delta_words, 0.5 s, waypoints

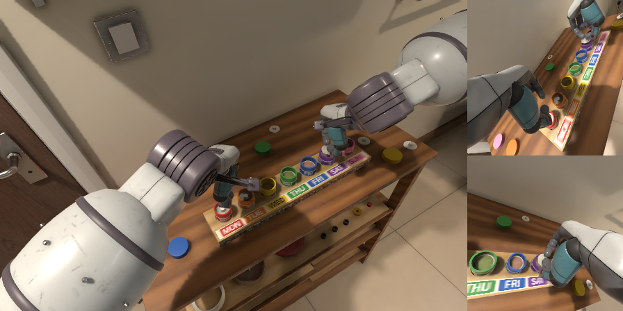R 196 533 504, 1 100 0, -3 0 100, 0, tips 24 44 134, 27 69 136, 9 55 83. L -65 509 368, 0 100 0, -15 0 -99, 7, tips 24 -38 133, 27 -78 136, 9 -54 93. Camera 609, -8 73 68, 99 11 0

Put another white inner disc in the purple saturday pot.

R down 10 away 1 tipaway 0 open 1t500503499i500497499m500500499 L tipaway 0t500500500i500500500m500500500
